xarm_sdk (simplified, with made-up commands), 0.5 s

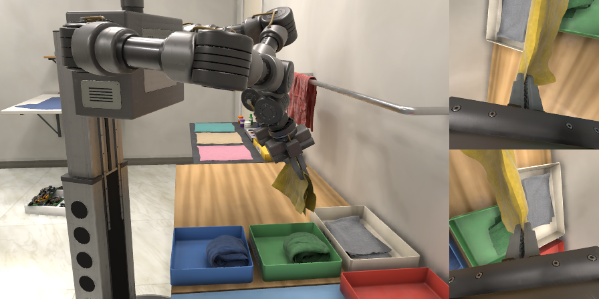R 565 -72 204, 38 25 -89, 82 35 45, 4. L 509 54 203, 45 10 -89, -82 -35 -45, 3. Base. Camera 628 -1026 537, -27 92 -28, 96 28 1
right.set_servo_cartesian([564.5, -71.9, 203.9, 153.0, -4.0, 115.3])
right.set_gripper_position(29)
left.set_servo_cartesian([509.5, 54.0, 202.9, -152.9, -4.4, -68.9])
left.set_gripper_position(26)
base.move(0.0, 0.0, 0.0)

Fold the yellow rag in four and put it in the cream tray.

right.set_servo_cartesian([627.3, -82.5, 201.0, 146.8, -3.9, 115.9])
right.set_gripper_position(0)
left.set_servo_cartesian([571.5, 43.6, 201.2, -146.9, -4.2, -69.3])
left.set_gripper_position(0)
